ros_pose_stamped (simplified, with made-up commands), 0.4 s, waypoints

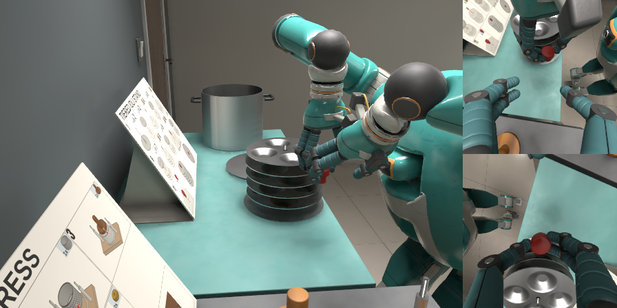R 389 88 1037, -2 0 -100, 97 24 -2, 24, tips 0 -21 145, 12 19 146, -12 21 146. L 410 190 1072, 4 -66 -75, -99 6 -11, 64, tips 0 41 145, 12 -40 147, -12 -40 147. Base. Camera 726 768 1356, -20 -91 -36, -98 22 -2
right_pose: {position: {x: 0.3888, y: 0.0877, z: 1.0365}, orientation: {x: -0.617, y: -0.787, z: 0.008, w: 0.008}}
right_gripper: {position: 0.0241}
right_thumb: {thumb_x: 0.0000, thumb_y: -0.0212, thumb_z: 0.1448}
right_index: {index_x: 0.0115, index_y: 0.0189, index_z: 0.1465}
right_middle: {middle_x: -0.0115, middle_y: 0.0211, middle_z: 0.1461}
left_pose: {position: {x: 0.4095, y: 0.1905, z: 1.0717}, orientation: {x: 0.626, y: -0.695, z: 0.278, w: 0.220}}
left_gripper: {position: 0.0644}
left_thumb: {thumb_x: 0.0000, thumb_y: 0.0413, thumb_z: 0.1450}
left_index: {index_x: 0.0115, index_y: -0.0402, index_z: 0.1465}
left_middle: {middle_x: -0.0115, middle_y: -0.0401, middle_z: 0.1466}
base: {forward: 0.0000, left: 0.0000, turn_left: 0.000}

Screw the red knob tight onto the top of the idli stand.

right_pose: {position: {x: 0.3941, y: 0.0785, z: 1.0754}, orientation: {x: -0.798, y: -0.603, z: 0.011, w: 0.005}}
right_gripper: {position: 0.0095}
right_thumb: {thumb_x: 0.0000, thumb_y: -0.0096, thumb_z: 0.1405}
right_index: {index_x: 0.0115, index_y: 0.0090, index_z: 0.1435}
right_middle: {middle_x: -0.0115, middle_y: 0.0112, middle_z: 0.1432}
left_pose: {position: {x: 0.4025, y: 0.1944, z: 1.0718}, orientation: {x: 0.625, y: -0.695, z: 0.278, w: 0.221}}
left_gripper: {position: 0.0646}
left_thumb: {thumb_x: 0.0000, thumb_y: 0.0416, thumb_z: 0.1450}
left_index: {index_x: 0.0115, index_y: -0.0397, index_z: 0.1465}
left_middle: {middle_x: -0.0115, middle_y: -0.0397, middle_z: 0.1466}
